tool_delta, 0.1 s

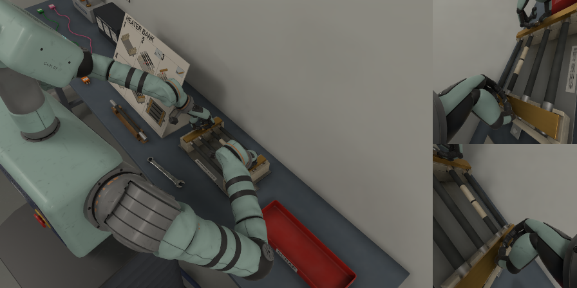R 85 953 681, 0 100 -1, 65 0 76, 3, tips 15 28 89, 15 50 91, 6 37 61. L -61 953 862, 0 100 0, -99 0 -15, 3, tips 15 -28 90, 15 -51 91, 5 -36 61. Base. Camera 1011, -1 77 64, 100 1 0

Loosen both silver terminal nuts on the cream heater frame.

R499500499500500474497t501506497i501493496m500500497 L500500500500500476497t501494497i502509496m500500497 B500500500
